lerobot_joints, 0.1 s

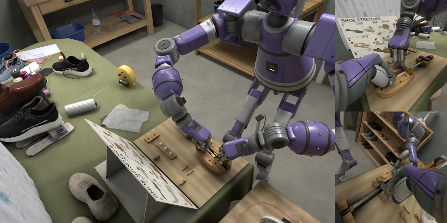R joints 103 36 -90 86 112 -59 -67, 488 -52 801, 0 2 -100, -25 97 2, 13, tips 14 31 124, 23 60 126, 7 59 126, -10 40 59. L joints 56 45 -47 115 55 -45 30, 458 34 801, -11 -48 -87, -88 45 -14, 0, tips 15 -42 124, 22 -51 126, 4 -50 125, -11 -45 118. Torso joints 375. Base. Camera 1008 325 1595, -50 -53 -68, -67 74 -8
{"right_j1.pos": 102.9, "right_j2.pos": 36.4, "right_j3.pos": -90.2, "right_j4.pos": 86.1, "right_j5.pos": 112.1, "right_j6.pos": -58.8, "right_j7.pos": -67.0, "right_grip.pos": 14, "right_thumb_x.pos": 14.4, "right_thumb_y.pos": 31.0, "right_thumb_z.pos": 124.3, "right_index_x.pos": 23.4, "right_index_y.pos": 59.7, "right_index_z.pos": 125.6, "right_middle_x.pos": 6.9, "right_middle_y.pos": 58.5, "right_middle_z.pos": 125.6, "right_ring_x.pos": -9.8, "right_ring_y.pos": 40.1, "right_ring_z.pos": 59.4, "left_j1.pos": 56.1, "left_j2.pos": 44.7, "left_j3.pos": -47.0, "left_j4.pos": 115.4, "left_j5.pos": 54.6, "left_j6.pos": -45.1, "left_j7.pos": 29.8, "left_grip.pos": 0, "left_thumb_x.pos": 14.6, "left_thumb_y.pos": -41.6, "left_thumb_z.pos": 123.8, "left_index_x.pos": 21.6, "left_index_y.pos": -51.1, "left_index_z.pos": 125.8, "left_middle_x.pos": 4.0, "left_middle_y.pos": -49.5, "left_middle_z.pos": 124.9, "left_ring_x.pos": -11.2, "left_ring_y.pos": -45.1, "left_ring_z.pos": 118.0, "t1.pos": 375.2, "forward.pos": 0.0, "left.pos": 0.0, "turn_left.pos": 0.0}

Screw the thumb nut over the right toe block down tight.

{"right_j1.pos": 106.2, "right_j2.pos": 42.8, "right_j3.pos": -97.1, "right_j4.pos": 98.8, "right_j5.pos": 98.0, "right_j6.pos": -40.8, "right_j7.pos": -34.7, "right_grip.pos": 0, "right_thumb_x.pos": 17.8, "right_thumb_y.pos": 50.0, "right_thumb_z.pos": 118.2, "right_index_x.pos": 22.2, "right_index_y.pos": 50.7, "right_index_z.pos": 122.3, "right_middle_x.pos": 6.1, "right_middle_y.pos": 49.0, "right_middle_z.pos": 121.5, "right_ring_x.pos": -9.9, "right_ring_y.pos": 40.6, "right_ring_z.pos": 57.7, "left_j1.pos": 55.8, "left_j2.pos": 44.6, "left_j3.pos": -47.3, "left_j4.pos": 114.8, "left_j5.pos": 55.1, "left_j6.pos": -44.7, "left_j7.pos": 29.4, "left_grip.pos": 0, "left_thumb_x.pos": 15.6, "left_thumb_y.pos": -45.5, "left_thumb_z.pos": 122.8, "left_index_x.pos": 20.7, "left_index_y.pos": -47.4, "left_index_z.pos": 124.5, "left_middle_x.pos": 3.9, "left_middle_y.pos": -49.8, "left_middle_z.pos": 124.4, "left_ring_x.pos": -12.2, "left_ring_y.pos": -51.6, "left_ring_z.pos": 121.7, "t1.pos": 374.4, "forward.pos": 0.0, "left.pos": 0.0, "turn_left.pos": 0.0}
